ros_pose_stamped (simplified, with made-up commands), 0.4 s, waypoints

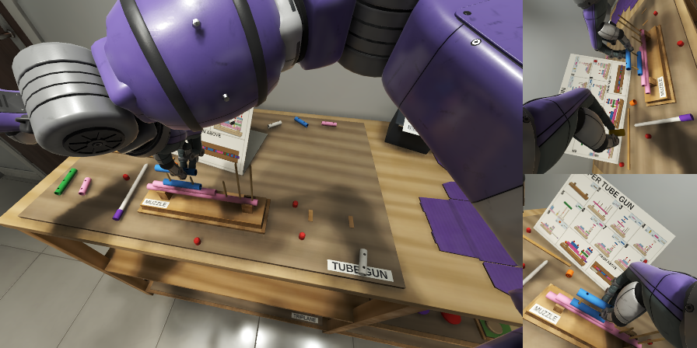R 472 52 141, 1 1 -100, 89 -46 0, 8, tips 15 35 124, 24 57 126, 7 59 125, -10 43 56. L 558 243 177, 48 13 -87, -25 97 0, 2, tips 15 -34 125, 16 -57 126, 7 -44 68, -10 -42 60. Base. Head -15 49. Camera 179 -20 428, 63 -17 -75, -26 -97 0
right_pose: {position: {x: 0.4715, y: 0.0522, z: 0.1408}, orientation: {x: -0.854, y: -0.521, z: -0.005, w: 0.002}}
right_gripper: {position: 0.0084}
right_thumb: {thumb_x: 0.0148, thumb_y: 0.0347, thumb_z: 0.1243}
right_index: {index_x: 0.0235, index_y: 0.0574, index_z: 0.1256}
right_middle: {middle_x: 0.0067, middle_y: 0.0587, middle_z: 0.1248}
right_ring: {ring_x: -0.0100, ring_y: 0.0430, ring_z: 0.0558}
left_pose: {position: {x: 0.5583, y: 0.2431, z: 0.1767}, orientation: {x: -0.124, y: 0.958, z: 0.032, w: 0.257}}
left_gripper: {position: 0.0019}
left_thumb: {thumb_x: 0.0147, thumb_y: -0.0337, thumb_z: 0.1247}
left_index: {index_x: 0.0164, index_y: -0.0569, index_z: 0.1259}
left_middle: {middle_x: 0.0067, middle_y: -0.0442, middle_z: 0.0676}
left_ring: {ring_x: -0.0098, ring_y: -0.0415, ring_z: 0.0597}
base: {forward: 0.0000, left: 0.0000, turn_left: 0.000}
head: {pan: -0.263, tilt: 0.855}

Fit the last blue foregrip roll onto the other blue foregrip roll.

right_pose: {position: {x: 0.4719, y: 0.0520, z: 0.1344}, orientation: {x: -0.854, y: -0.520, z: -0.006, w: 0.002}}
right_gripper: {position: 0.0000}
right_thumb: {thumb_x: 0.0168, thumb_y: 0.0483, thumb_z: 0.1198}
right_index: {index_x: 0.0221, index_y: 0.0501, index_z: 0.1228}
right_middle: {middle_x: 0.0062, middle_y: 0.0536, middle_z: 0.1225}
right_ring: {ring_x: -0.0099, ring_y: 0.0426, ring_z: 0.0562}
left_pose: {position: {x: 0.5578, y: 0.2430, z: 0.1765}, orientation: {x: -0.125, y: 0.958, z: 0.034, w: 0.257}}
left_gripper: {position: 0.0000}
left_thumb: {thumb_x: 0.0151, thumb_y: -0.0402, thumb_z: 0.1231}
left_index: {index_x: 0.0170, index_y: -0.0521, index_z: 0.1244}
left_middle: {middle_x: 0.0066, middle_y: -0.0443, middle_z: 0.0671}
left_ring: {ring_x: -0.0098, ring_y: -0.0419, ring_z: 0.0589}
base: {forward: 0.0001, left: -0.0002, turn_left: 0.000}
head: {pan: -0.262, tilt: 0.854}
